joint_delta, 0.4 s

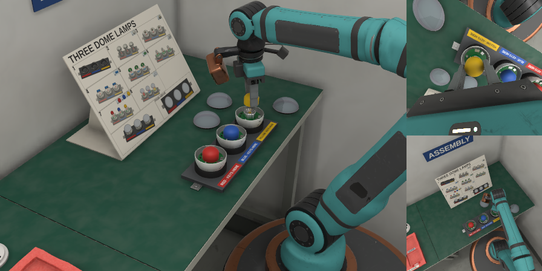R joints -3 -31 131 -4 83 -56, 333 -1 904, -4 -6 -100, -86 51 0, 41. Camera -503 890 1612, 63 -54 -57, -65 -76 0

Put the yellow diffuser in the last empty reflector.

R495502511504488506494
